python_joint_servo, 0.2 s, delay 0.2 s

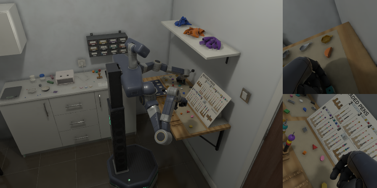R joints 83 67 -50 136 90 -98 15, 320 -230 1067, 0 0 -100, 87 49 0, 13, tips 17 27 106, 18 66 108, 6 43 74, -10 40 66, -21 39 59. L joints 23 78 -99 36 50 -83 127, 663 379 862, 23 4 -97, 18 -98 0, 11, tips 17 -28 107, 18 -66 108, 6 -43 74, -10 -40 66, -21 -39 59. Torso joints 578. Base. Camera -297 -1358 2062, 23 79 -57, 96 -28 0
right.servo_j([1.440, 1.176, -0.872, 2.377, 1.576, -1.710, 0.265])
right.gripper.move(0.013)
right.move_thumb(0.017, 0.027, 0.106)
right.move_index(0.018, 0.066, 0.108)
right.move_middle(0.006, 0.043, 0.074)
right.move_ring(-0.010, 0.040, 0.066)
right.move_little(-0.021, 0.039, 0.059)
left.servo_j([0.408, 1.359, -1.721, 0.632, 0.881, -1.442, 2.216])
left.gripper.move(0.011)
left.move_thumb(0.017, -0.028, 0.107)
left.move_index(0.018, -0.066, 0.108)
left.move_middle(0.006, -0.043, 0.074)
left.move_ring(-0.010, -0.040, 0.066)
left.move_little(-0.021, -0.039, 0.059)
torso.move(0.578)
base.move(0.000, 0.000, 0.000)

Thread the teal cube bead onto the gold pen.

right.move_middle(0.006, 0.044, 0.073)
left.servo_j([0.390, 1.349, -1.718, 0.598, 0.879, -1.432, 2.213])
left.gripper.move(0.012)
left.move_thumb(0.017, -0.028, 0.106)
left.move_index(0.018, -0.066, 0.107)
left.move_middle(0.006, -0.044, 0.073)
